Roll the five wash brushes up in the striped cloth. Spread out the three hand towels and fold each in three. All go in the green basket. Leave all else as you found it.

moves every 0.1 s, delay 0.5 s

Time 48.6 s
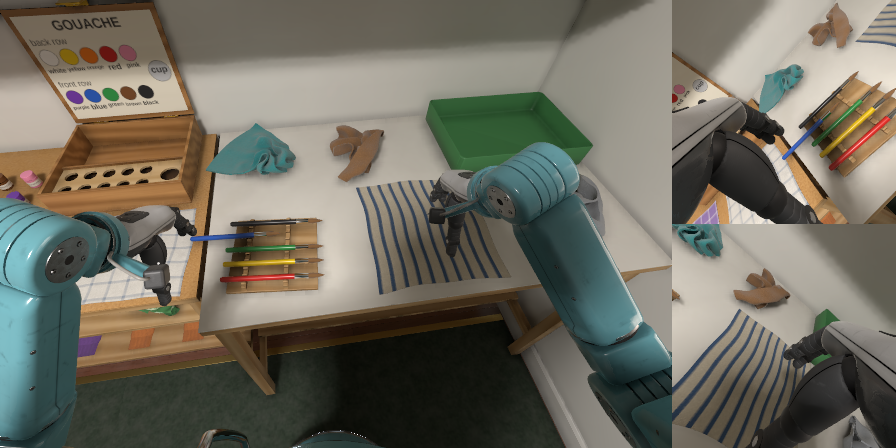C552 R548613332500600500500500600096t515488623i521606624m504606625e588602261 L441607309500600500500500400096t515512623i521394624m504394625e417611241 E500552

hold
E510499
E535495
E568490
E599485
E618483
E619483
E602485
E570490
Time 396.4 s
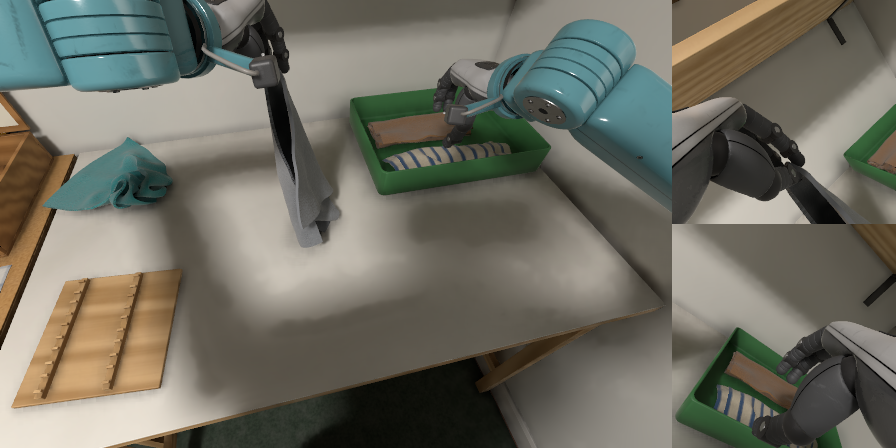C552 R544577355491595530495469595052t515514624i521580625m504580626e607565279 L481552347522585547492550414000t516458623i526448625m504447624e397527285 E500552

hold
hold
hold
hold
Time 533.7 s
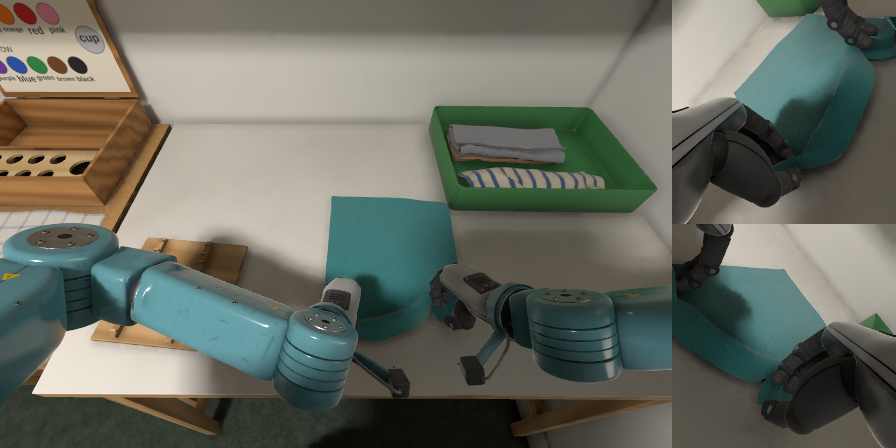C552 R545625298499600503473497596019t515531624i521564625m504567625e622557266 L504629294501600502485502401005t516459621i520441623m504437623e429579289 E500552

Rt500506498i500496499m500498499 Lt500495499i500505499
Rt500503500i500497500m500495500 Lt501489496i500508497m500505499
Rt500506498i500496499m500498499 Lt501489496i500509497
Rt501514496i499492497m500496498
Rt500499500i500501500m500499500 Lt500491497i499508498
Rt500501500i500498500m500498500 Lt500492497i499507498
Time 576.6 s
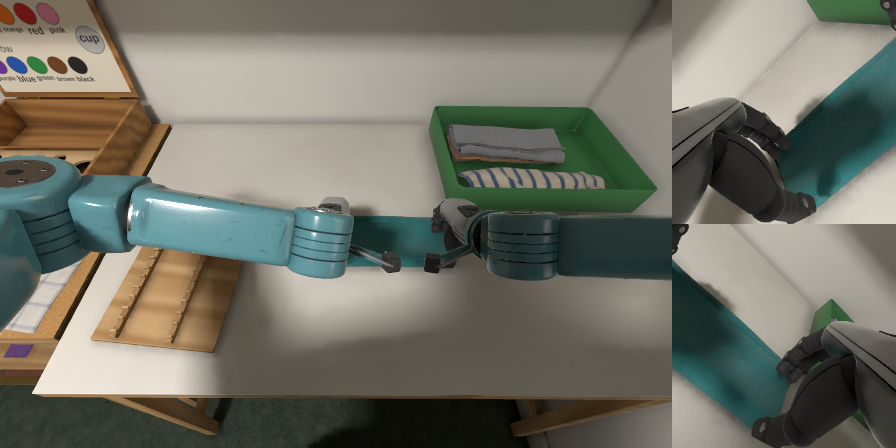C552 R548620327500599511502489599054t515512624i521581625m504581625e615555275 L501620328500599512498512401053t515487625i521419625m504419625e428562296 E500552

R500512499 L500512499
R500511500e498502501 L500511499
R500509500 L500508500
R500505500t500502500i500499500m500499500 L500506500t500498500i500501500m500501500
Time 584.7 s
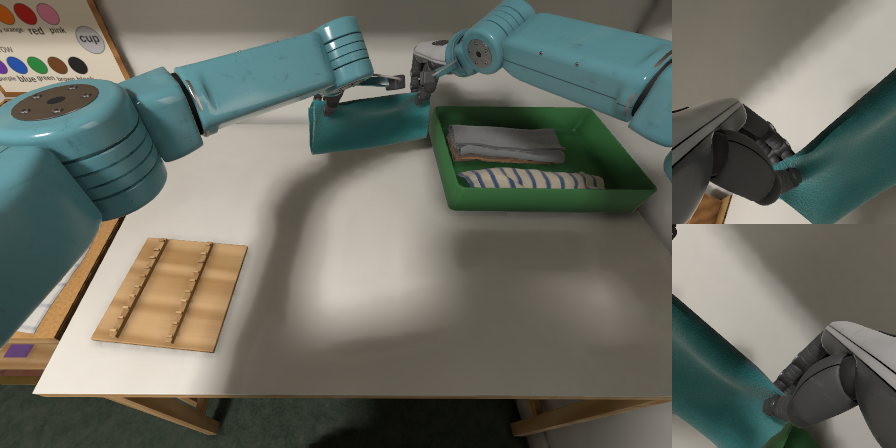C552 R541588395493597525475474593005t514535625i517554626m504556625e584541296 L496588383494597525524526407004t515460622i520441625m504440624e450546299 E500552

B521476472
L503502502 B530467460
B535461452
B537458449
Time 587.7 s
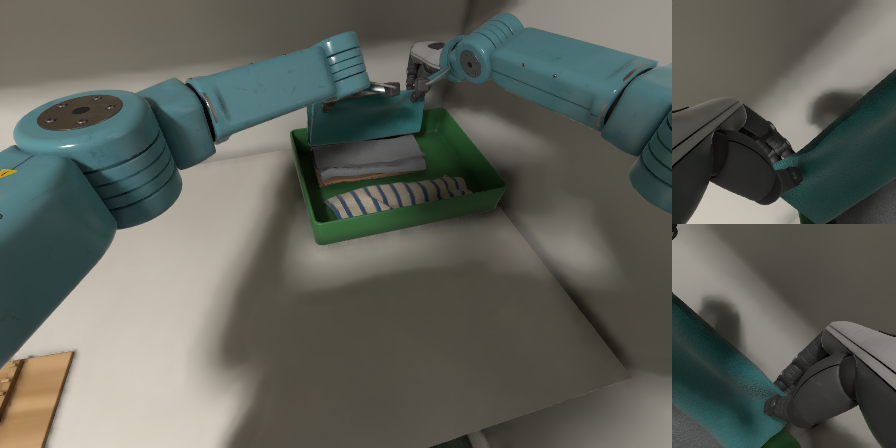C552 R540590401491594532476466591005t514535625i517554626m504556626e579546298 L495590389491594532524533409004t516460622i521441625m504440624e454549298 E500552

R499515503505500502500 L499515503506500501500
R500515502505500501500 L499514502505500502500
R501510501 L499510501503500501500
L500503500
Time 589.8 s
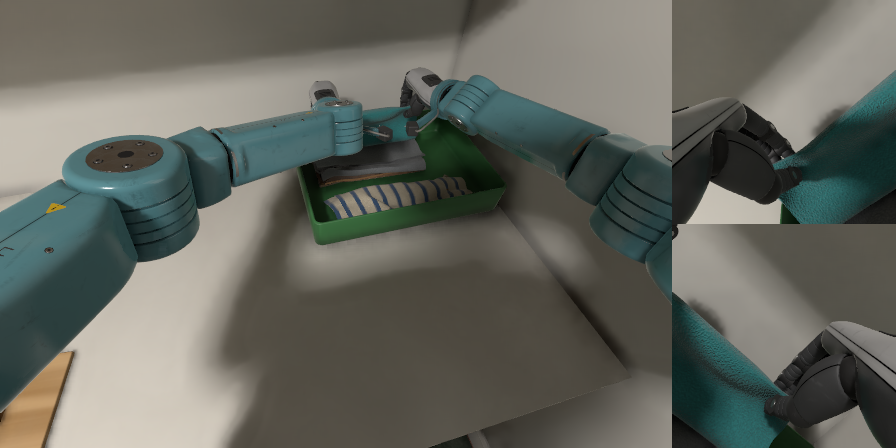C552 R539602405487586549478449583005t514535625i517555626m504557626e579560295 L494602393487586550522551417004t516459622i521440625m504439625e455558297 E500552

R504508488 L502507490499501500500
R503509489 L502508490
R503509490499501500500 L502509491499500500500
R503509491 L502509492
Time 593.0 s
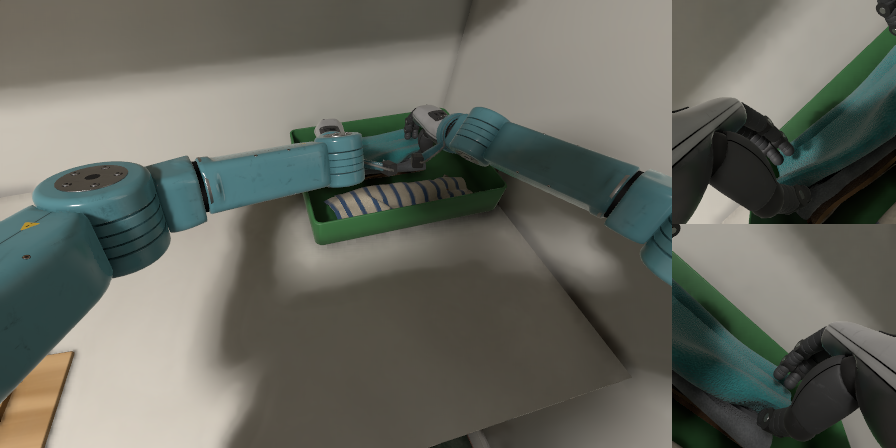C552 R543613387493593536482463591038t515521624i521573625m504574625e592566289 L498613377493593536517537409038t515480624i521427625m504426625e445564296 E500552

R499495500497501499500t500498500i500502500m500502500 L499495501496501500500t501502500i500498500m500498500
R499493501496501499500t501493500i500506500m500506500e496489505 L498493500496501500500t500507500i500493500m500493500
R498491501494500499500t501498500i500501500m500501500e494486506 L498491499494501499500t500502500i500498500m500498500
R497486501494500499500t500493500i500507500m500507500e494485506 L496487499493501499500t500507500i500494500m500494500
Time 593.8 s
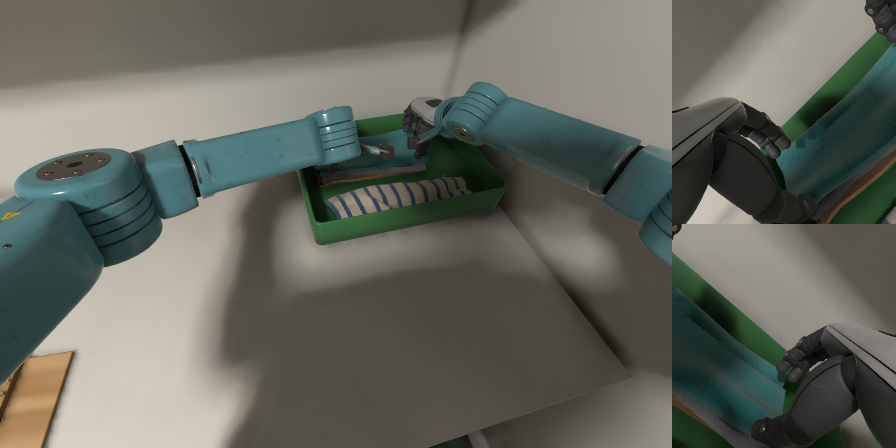C552 R542609388496596527484473595058t515510624i521583625m504583625e589560292 L497610376496596527514527405059t515490624i521416625m504416625e443561297 E500552

R495477500494501499500 L494477497494501499500t500504500m500496500
R497485500 L496485498496501500500
hold
R500500500
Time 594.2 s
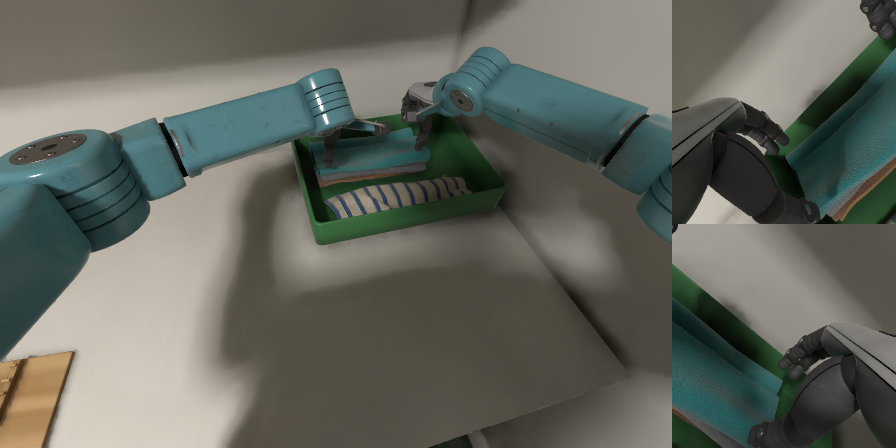C552 R541604387497598518484481597066t515506625i521587625m504587625e586554294 L496603375497598518513519403067t515494624i521412625m504412625e441557298 E500552

hold
hold
hold
hold
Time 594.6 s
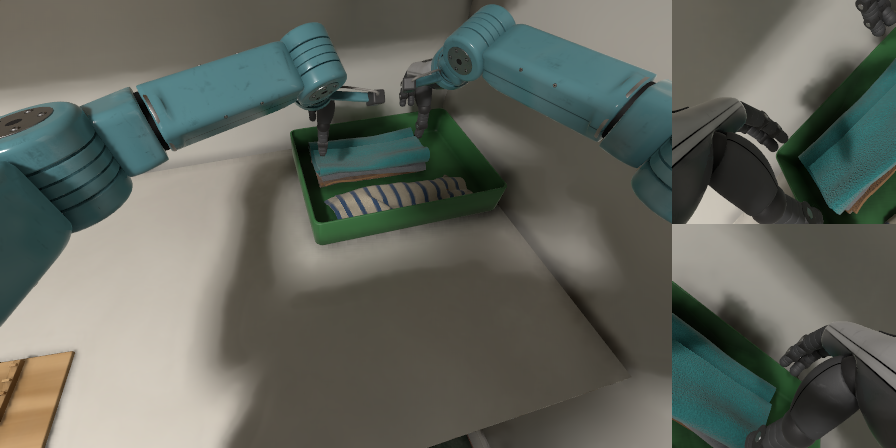C552 R539595387498599511485489598077t515501625i522593625m504593625e583549296 L494595374498599510512510401077t515499624i521407625m504407625e439551299 E500552

R500500500 L499500500
hold
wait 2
R490493495t500498500i500502500m500502500 L487494492501500500500t500503500i500497500m500498500
R480487489501501500500t500497500i500503500m500503500 L474487484501501500500m500497500
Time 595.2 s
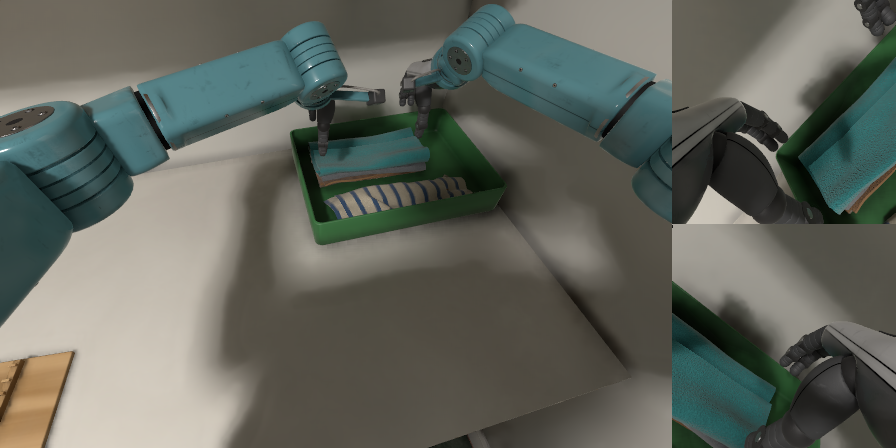C552 R539595387498599511485489598078t515500625i522593625m504593625e583549296 L494595374498599510512510401077t515499624i521407625m504407625e439551299 E500552

R474484486502501500500t500496500i500504500m500504500 L467484480501502500500t500504500i500496500m500496500
R475486486502502500500 L468485479501502500500e457494492
R476488485t500496500i500504500m500504500 L469487479501501500500t500504500i500496500m500496500
R475489484501501500500e495492502 L467489478501501500500
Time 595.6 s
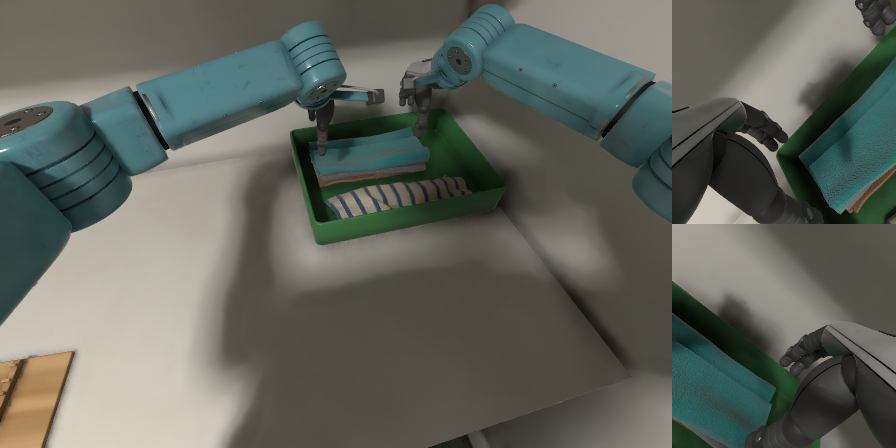C552 R539595387498599511485489598078t515500625i522593625m504593625e583549296 L493595374498599510512510401077t515499624i521407625m504407625e439551299 E500552

R474490484t500497500i500503500m500503500 L467490477t500503500i500497500m500497500
R475491484501500500500t500497500i499502500m500503500 L466491476500500500500t500502500i500498500m500497500
R475492483 L467492476500500500500t500502500i500498500
R474492481t500498500i500502500m500503500 L467493476501500500500t500502500i500498500m500497500
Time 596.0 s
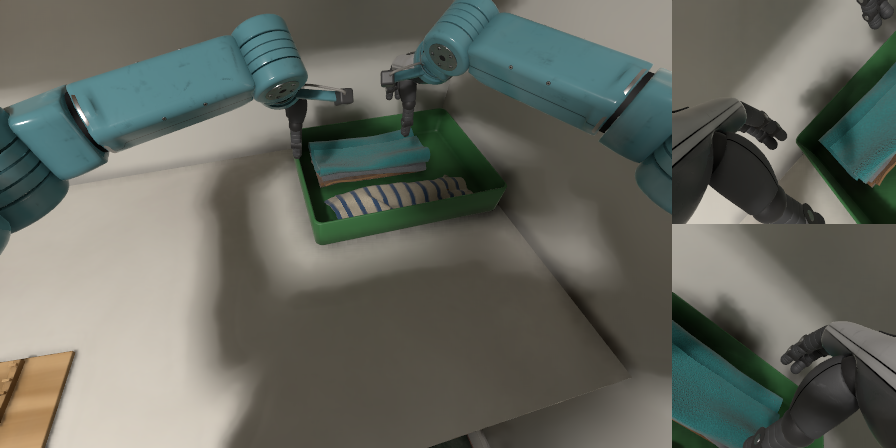C552 R529589382498599513487487598086t515496625i522597625m504597625e582547297 L482589366499599513510513401086t515504624i521403625m504403626e422550297 E500552

R474493480501500500500 L466493475e465494476
R474494480t500498499i500502499m500503499 L465494474t500502499i500498499m500497499
R474495479m500502500 L466494473500500501500
R474495478500500500500t501498500i500504499m500502500e487495502 L466496473t501502500i500496499m500498500
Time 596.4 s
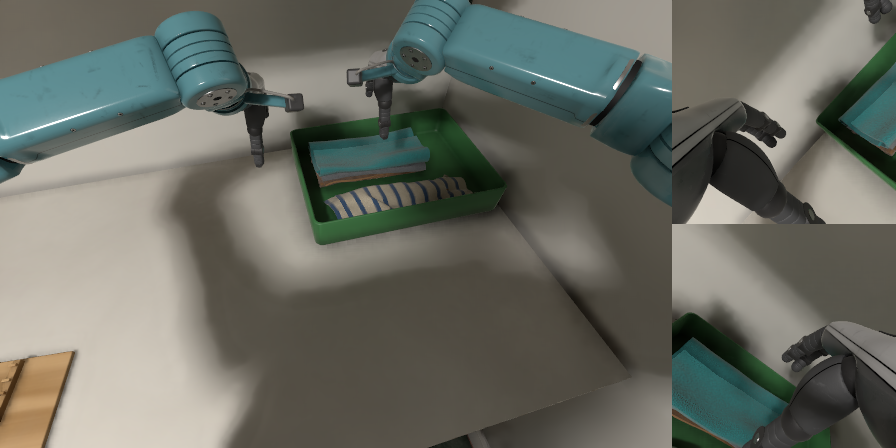C552 R519584375499599515488485598094t515492624i521602625m504601626e580544298 L468584357499599515509515401094t515508624i521398625m504399626e405549291 E500552

R474496477501500500500e486495502 L465497472500500500500
R475498478t500499500e486497502 L467497473500500500500
R485499487 L480499483500500500500
R495500496 L493500495
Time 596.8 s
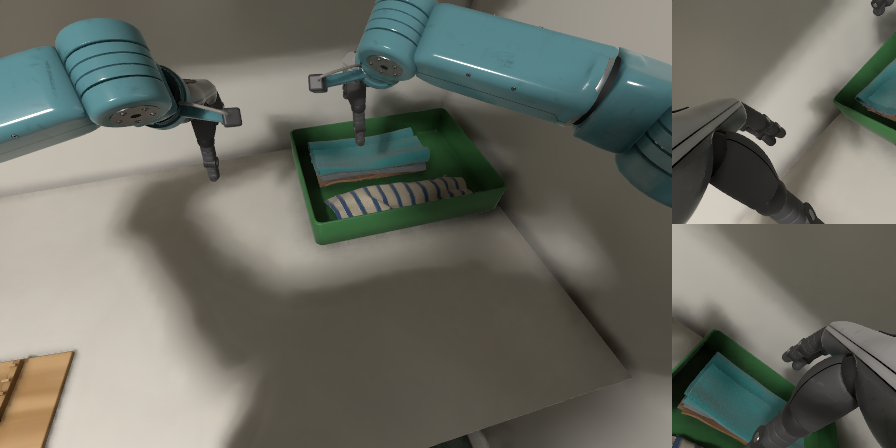C552 R509582368498599516488484598096t515490624i521602625m504603626e576543299 L455582348499599516509516402096t515510624i521398625m504396626e390547280 E500552

hold
hold
hold
hold
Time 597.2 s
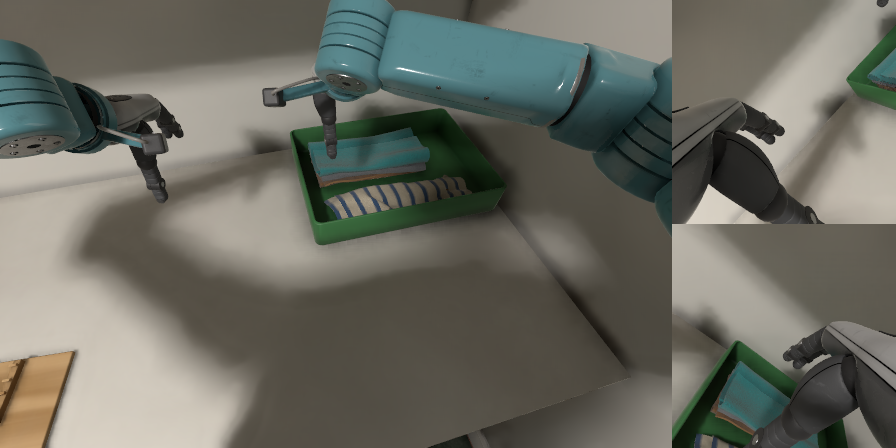C552 R496580357498598517488483598096t516488623i521604625m504606625e570542300 L438580334499598517509517402096t516511623i521395624m504394625e377546266 E500552

hold
hold
hold
hold
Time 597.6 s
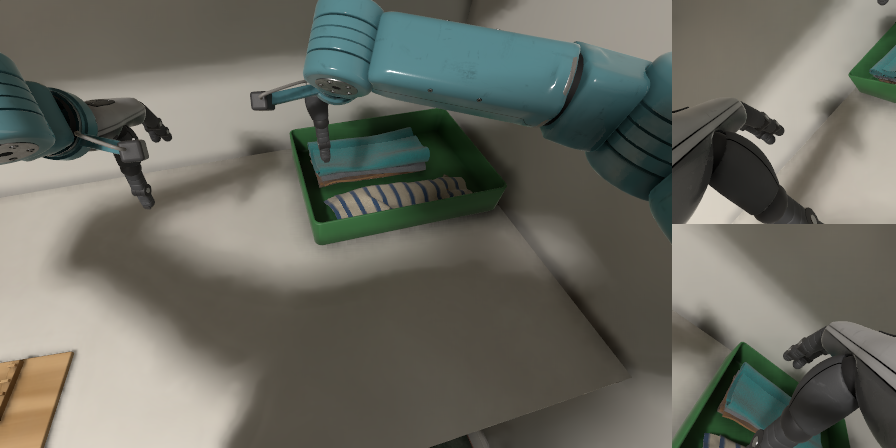C552 R495580356498599517488483598096t515488623i521604625m504606625e569541300 L437580333499599517509517402096t516512623i521394624m504394625e376545263 E500552

hold
hold
hold
hold
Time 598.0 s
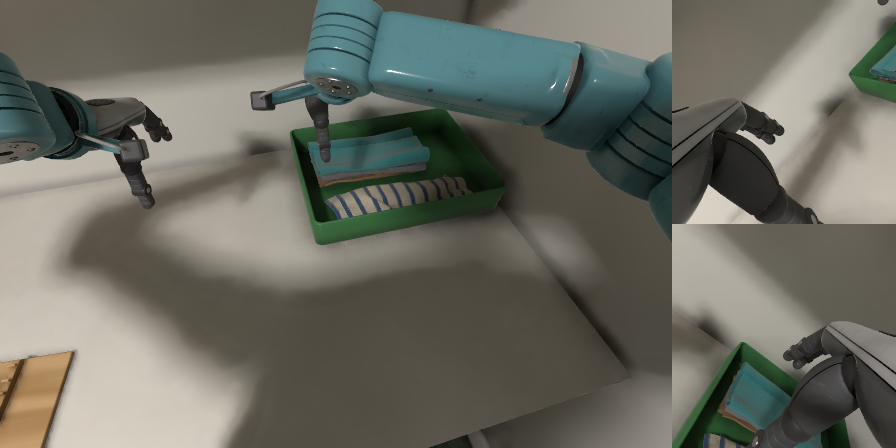C552 R495580356498599517488483598096t515488623i521604625m504606625e569541300 L437580333499599517509517402096t516512623i521394624m504394625e376545263 E500552

hold
hold
hold
hold
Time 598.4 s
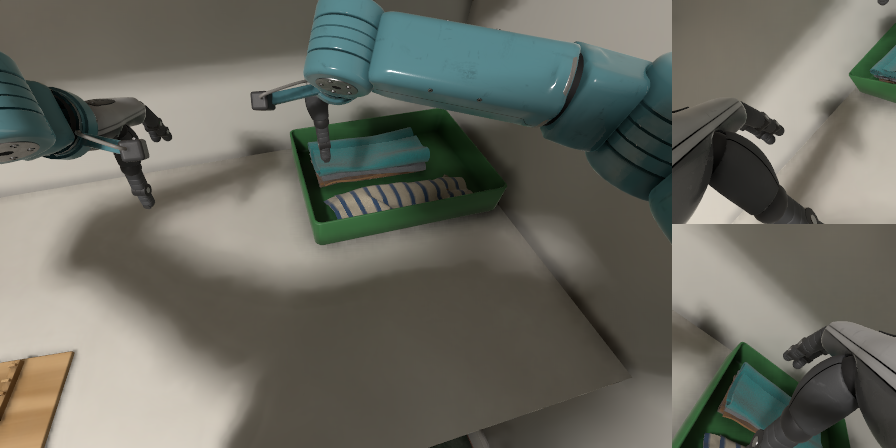C552 R495580356498599517488483598096t515488623i521604625m504606625e569541300 L437580333499599517509517402096t516512623i521394624m504394625e376545263 E500552

done
